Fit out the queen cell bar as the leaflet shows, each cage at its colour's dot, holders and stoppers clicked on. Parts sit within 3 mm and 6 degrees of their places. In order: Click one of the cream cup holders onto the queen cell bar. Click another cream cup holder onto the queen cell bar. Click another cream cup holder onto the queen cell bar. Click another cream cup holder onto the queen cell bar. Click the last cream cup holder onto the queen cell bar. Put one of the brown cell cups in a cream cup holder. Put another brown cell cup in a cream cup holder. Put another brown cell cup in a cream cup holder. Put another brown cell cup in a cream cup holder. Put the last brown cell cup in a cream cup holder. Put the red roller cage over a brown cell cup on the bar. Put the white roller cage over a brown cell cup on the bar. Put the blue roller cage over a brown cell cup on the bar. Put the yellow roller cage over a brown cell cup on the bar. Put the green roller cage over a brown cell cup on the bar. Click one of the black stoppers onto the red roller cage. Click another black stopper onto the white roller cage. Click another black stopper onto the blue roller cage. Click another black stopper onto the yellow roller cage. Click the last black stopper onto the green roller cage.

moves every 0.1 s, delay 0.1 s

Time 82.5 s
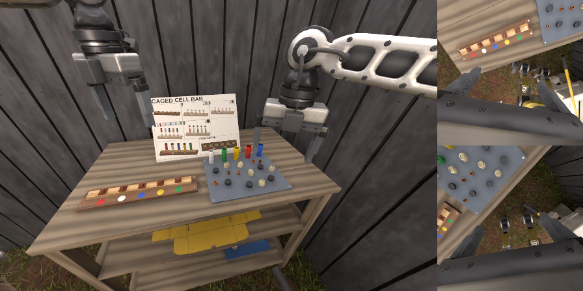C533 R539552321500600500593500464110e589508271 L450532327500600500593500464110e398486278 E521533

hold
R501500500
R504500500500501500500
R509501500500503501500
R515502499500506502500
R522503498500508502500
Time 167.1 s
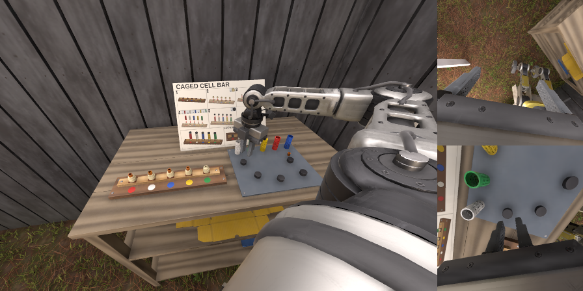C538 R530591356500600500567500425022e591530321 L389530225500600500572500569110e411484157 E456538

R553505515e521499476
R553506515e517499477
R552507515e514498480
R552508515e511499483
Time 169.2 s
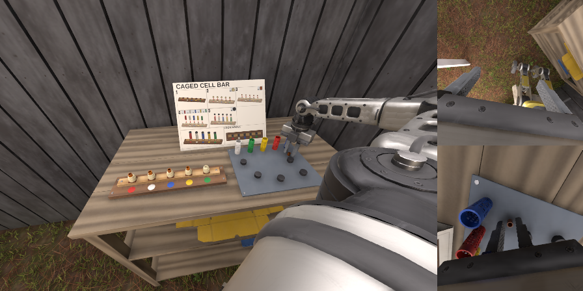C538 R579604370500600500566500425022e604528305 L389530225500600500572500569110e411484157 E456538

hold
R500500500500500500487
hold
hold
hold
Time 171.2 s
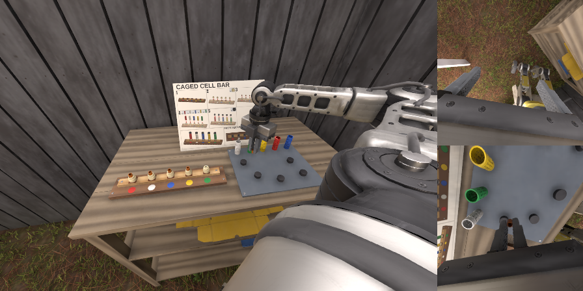C538 R534588356500600500567500425011e594530319 L389530225500600500572500569110e411484157 E456538

R448498484
R448500484
R450501484e460502525
R454503486e462500521
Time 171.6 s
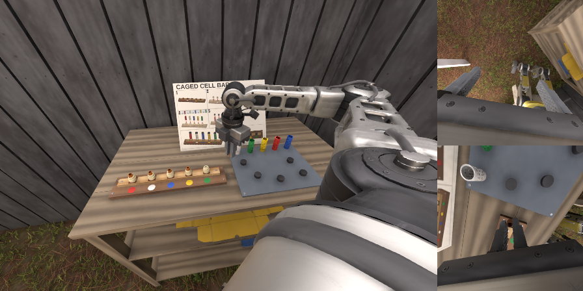C538 R509587348500600500567500425011e579532331 L389530225500600500572500569110e411484157 E456538

R460504488e465501516
R471505490e472501511
R481504494e483502506
R491502497e491501503
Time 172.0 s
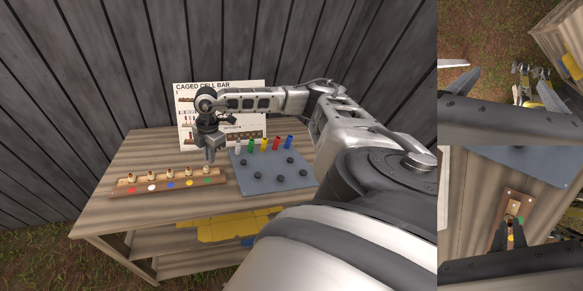C538 R492589343501600500566500425011e564532338 L389530225500600500572500569110e411484157 E456538

R497501499e497500501
hold
hold
R500505500
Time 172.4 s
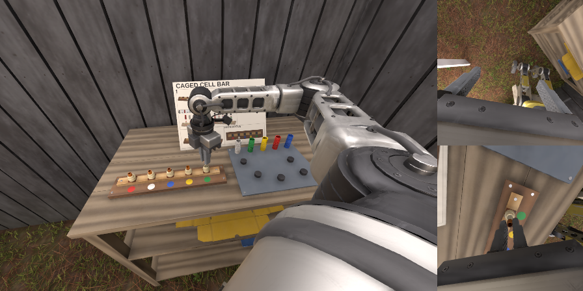C538 R490588342500600500566500425011e561531339 L389529225500600500572500569110e411484157 E456538

R500511501
R500512501
R500509500
R500507500
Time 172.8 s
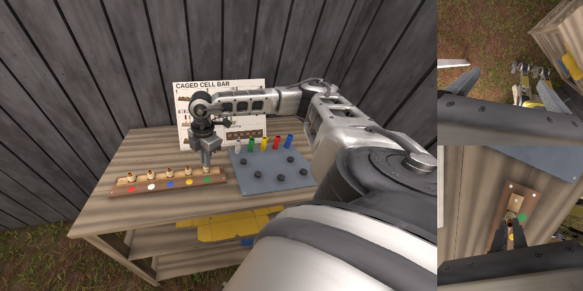C538 R489592342500600500566500425011e561533339 L389529225500600500572500569110e411484157 E456538

R500506500
hold
hold
R500500500500500500511
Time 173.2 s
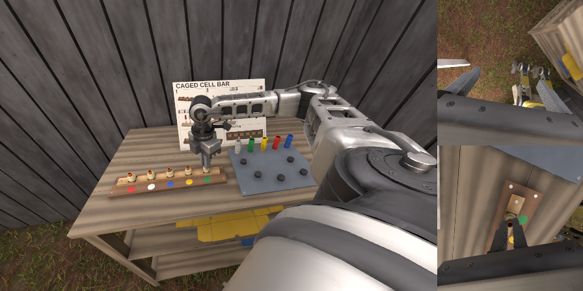C538 R489594342500600500567500425011e561533339 L389529225500600500572500569110e411484157 E456538

hold
hold
hold
R501499500
R506491503
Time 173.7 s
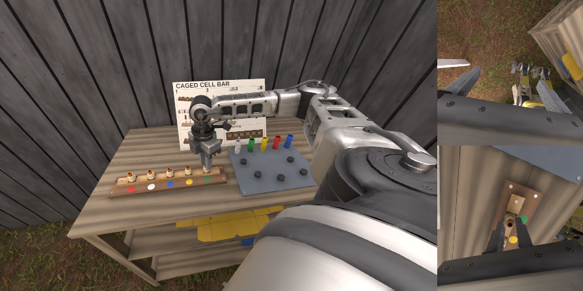C538 R490594342500600500567500425022e561533339 L389529225500600500572500569110e411484157 E456538

R513482507
R526479513
R537481518
R544486522
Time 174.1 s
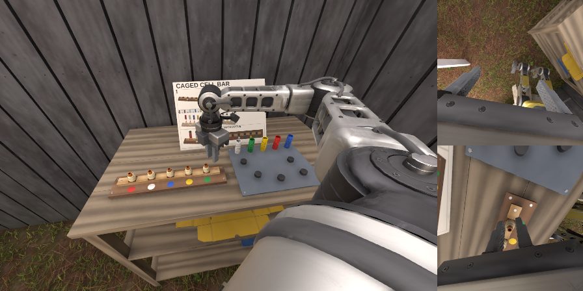C538 R498587346500600500566500425022e567531337 L389529225500600500572500569110e411484157 E456538

R548490524500500500515
R549492525
R549494525
R550496526
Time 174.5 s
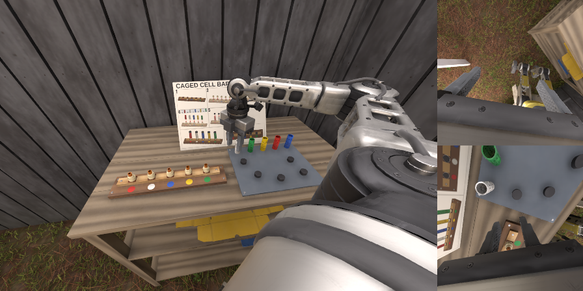C538 R518582357499600500566500425037e583530328 L389529225500600500572500569110e411484157 E456538

R550498526
R550499525
R549500525
R549502525
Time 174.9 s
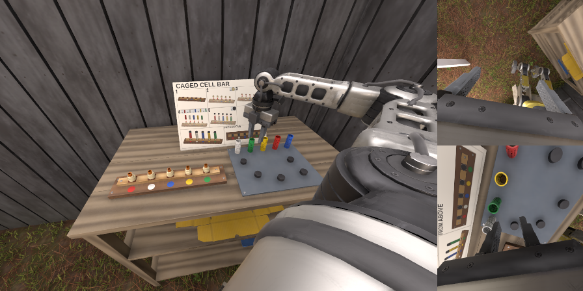C538 R540582367499600500566500425037e593530320 L389529225500600500572500569110e411484157 E456538

R549503525
R545505523
R538506519
R528506514
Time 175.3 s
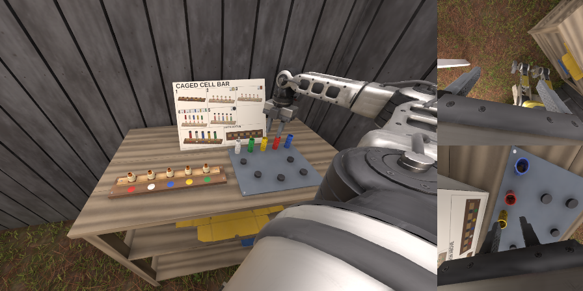C538 R560583378499600500566500425037e596529316 L389529225500600500572500569110e411484157 E456538

R518506509
R509504505
hold
hold
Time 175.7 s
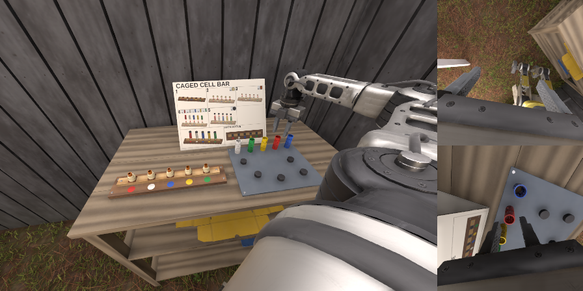C538 R567585381499600500566500425037e597529315 L389529225500600500572500569110e411484157 E456538

hold
hold
R499511500
R499522500
R499524500
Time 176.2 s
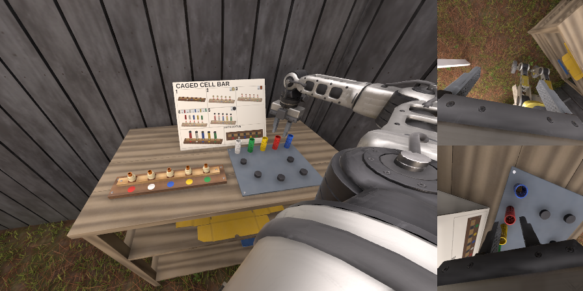C538 R567587381500600500566500425037e597529315 L389529225500600500572500569110e411484157 E456538

R500518500
R500511500
R500505500
R500502500
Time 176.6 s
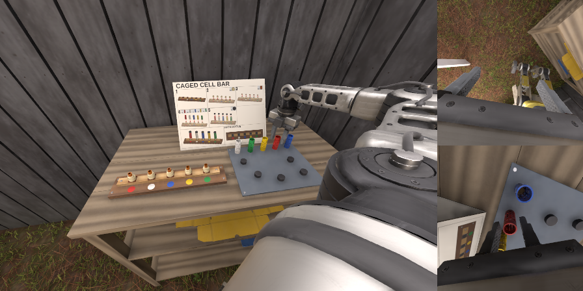C538 R567595381500600500566500425037e596529316 L389529225500600500572500569110e411484157 E456538

hold
hold
R500500500500500500484
hold
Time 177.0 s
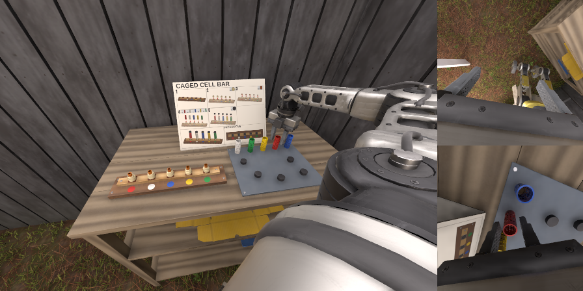C538 R567595381500600500566500425037e596529316 L389529225500600500572500569110e411484157 E456538

hold
R500500500500500500497
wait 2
R500488500
R500475500
R496464499
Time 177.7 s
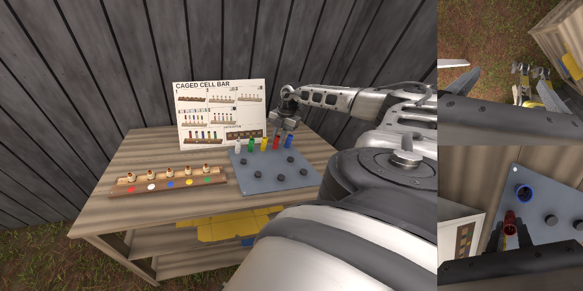C538 R567594381500600500566500425023e596529316 L389529225500600500572500569110e411484157 E456538

R489459497
R476462492
R465468487500502499500
R457476485
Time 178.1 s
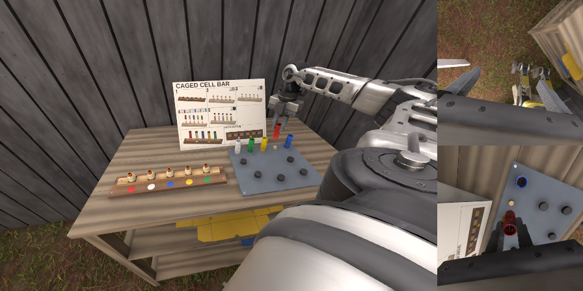C538 R561577379499600500566501425023e596528316 L389529225500600500572500569110e411484157 E456538

R453483484499502500500
R451489483499502501500
R450492482500503501500e483498516
R450495482e480497517
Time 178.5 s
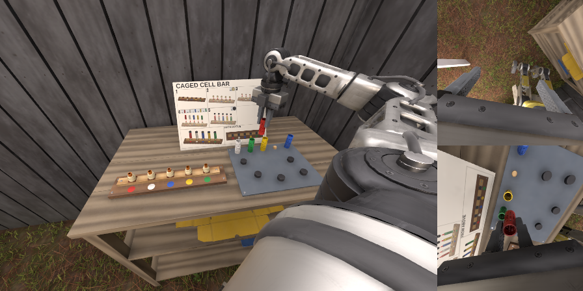C538 R542569373500600500564500423023e591529322 L389529225500600500572500569110e411484157 E456538

R450497482500502500500e477497519 Le500498499
R450499482499502500500e474499518
R450499483500502501500e471498519
R450501483500503500500e468497518
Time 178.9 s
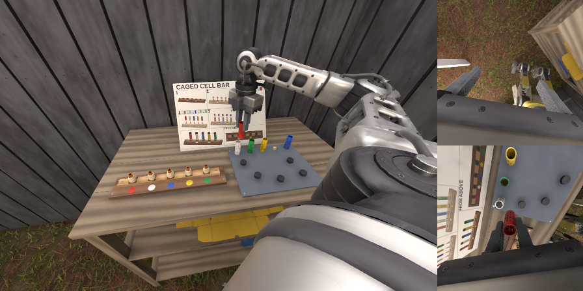C538 R520569365500600500561500421023e581529330 L389530225500600500572500569110e411484157 E456538

R450502482500503500500e465497518
R450503482500502501500e464499516
R450503482500502501500
R450504483500502500500
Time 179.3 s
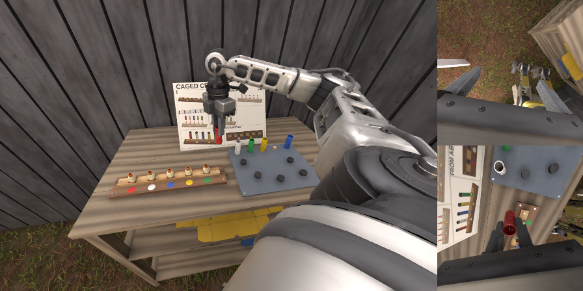C538 R498569357500600500558500419023e566528338 L389530225500600500572500569110e411484157 E456538

R450504483500502500500
R450506482500502501500
R450506482500502501500
R451507483500503500500
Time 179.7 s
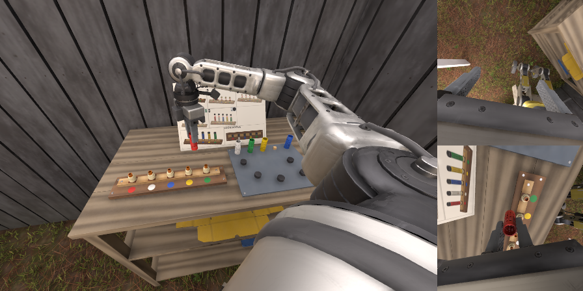C538 R476571350500600500556500417023e547528342 L389530225500600500572500569110e411484157 E456538

R451507483
R450507483500502501500
R450507483500502501500
R451509482500502501500
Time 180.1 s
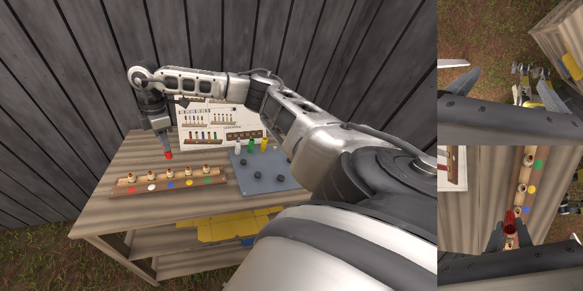C538 R455574342500600500553500415023e526529342 L389530225500600500572500569110e411484157 E456538

R452510482500502500500
R456509485501502500500
R462508487501503501500
R472507490
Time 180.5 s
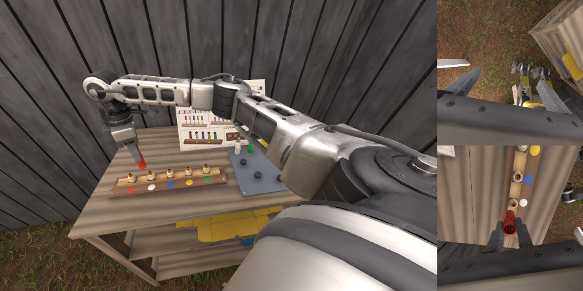C538 R434578335501600500550499413023e506530335 L389530225500600500572500569110e411484157 E456538

R482506494500502501500
R491503497
hold
R500499500500500500500
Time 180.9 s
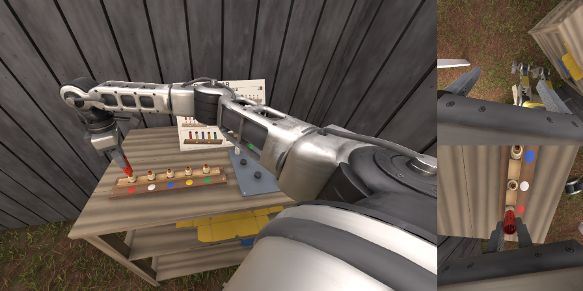C538 R425580332500600500547500412023e497531330 L389530225500600500572500569110e411484157 E456538

hold
R500501501
R500505501
R500509501
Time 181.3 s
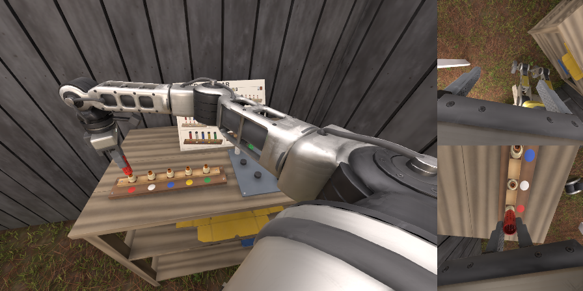C538 R425581332500600500547500412023e497531330 L389530225500600500572500569110e411484157 E456538

R500510501
R500510500
R500508500500497500500
R500506500500493500500
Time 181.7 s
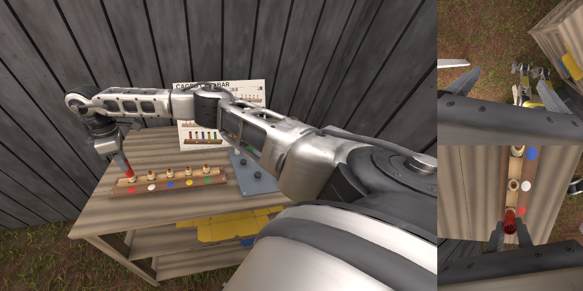C538 R425585332500600500547500412023e497532330 L389530225500600500572500569110e411484157 E456538

R500505500500490500500
R500505500500489500500
R500504500500488500500
R501505500500489500500
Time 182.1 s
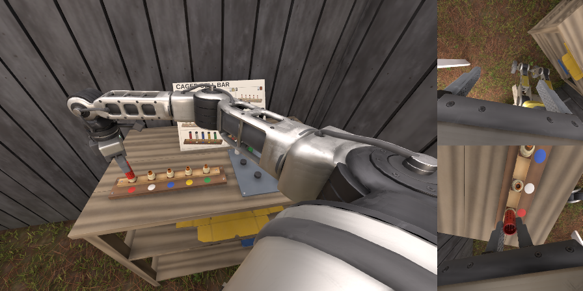C538 R425586332500600500560500420023e497533330 L389530225500600500572500569110e411484157 E456538

R501505501500493499500
hold
R500501500
hold
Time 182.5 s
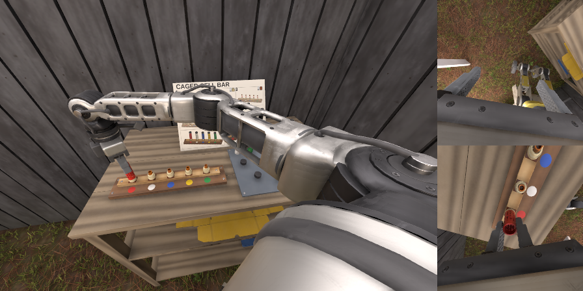C538 R425587332500600500567500425023e497534330 L389530225500600500572500569110e411484157 E456538

R500501500500500500514
hold
hold
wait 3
R500498500
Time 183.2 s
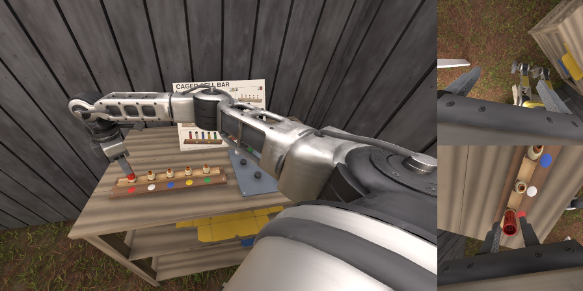C538 R425588332500600500567500426037e497534330 L389530225500600500572500569110e411484157 E456538

R500487500
R503475501
R514469506
R527469512
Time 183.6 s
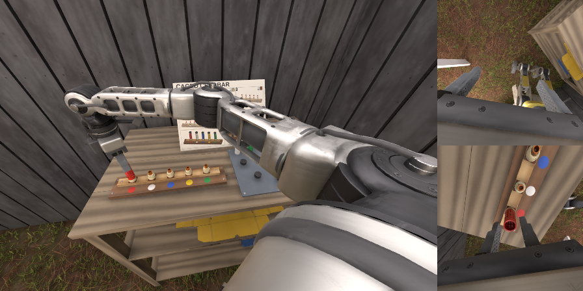C538 R425584332500600500567500426037e498531330 L389530225500600500572500569110e411484157 E456538

R540477518
R548486521
R552494523
R552499522
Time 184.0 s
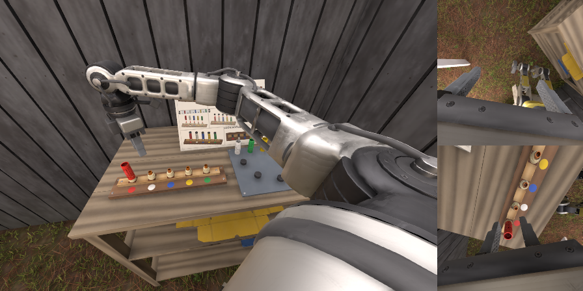C538 R442572339500600500567500425037e513527338 L389530225500600500572500569110e411484157 E456538

R552503522
R552504523
R552505523e551501502
R552507522e548501499
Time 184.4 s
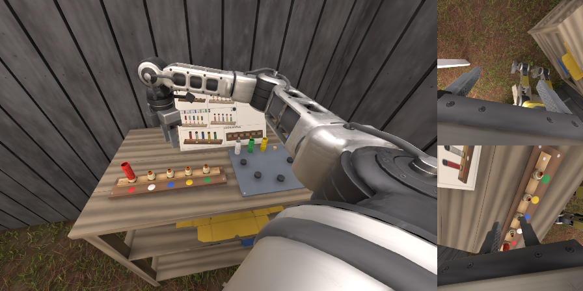C538 R464573349500600500567500425037e535529343 L389530225500600500572500569110e411484157 E456538

R551508522e547502495
R551510523
R551511523
R551511522
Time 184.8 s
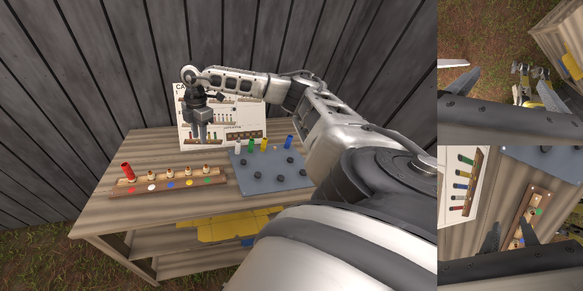C538 R484576357500600500567500426037e556530341 L389530225500600500572500569110e411484157 E456538

R550512522
R549513522
R545513520
R540512517
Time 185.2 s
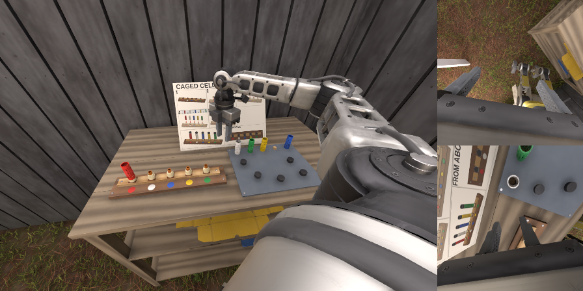C538 R509581368500600500567500426037e572531335 L389530225500600500572500569110e411484157 E456538

R529509513
R519507508
R509504504
hold
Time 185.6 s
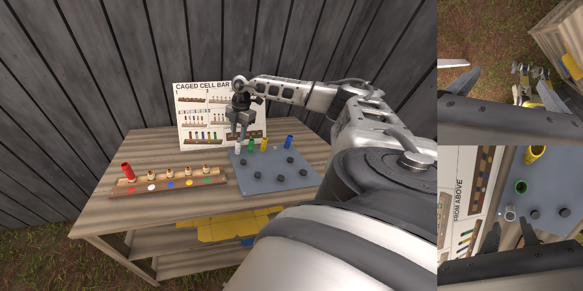C538 R522586374500600500567500426037e580531331 L389530225500600500572500569110e411484157 E456538

hold
hold
R500500500
R500502500
R499512500
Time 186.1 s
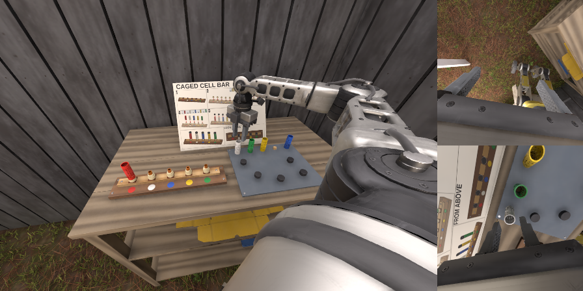C538 R523586374500600500567500426037e580532330 L389530225500600500572500569110e411484157 E456538

R499521500
R500522500
R500518500
R500511500
